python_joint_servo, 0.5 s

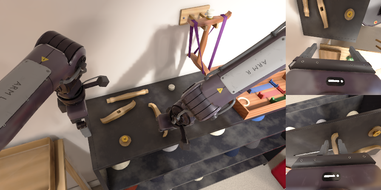R joints 130 -9 -134 107 -37 5 -151, 468 48 1054, 36 6 -93, 10 99 10, 32. L joints 129 52 -126 96 -77 17 40, 532 319 1167, 14 0 -99, -99 0 -14, 110. Torso joints 847. Base. Camera 130 251 1661, 64 -21 -74, -33 -94 -2
right.servo_j([2.266, -0.158, -2.335, 1.860, -0.652, 0.084, -2.642])
right.gripper.move(0.032)
left.servo_j([2.258, 0.902, -2.202, 1.676, -1.348, 0.303, 0.704])
left.gripper.move(0.110)
torso.move(0.847)
base.move(0.000, 0.000, 0.000)

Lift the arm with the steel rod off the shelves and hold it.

right.servo_j([2.227, -0.170, -2.352, 1.831, -0.649, 0.066, -2.655])
left.servo_j([2.259, 0.902, -2.202, 1.677, -1.348, 0.303, 0.705])
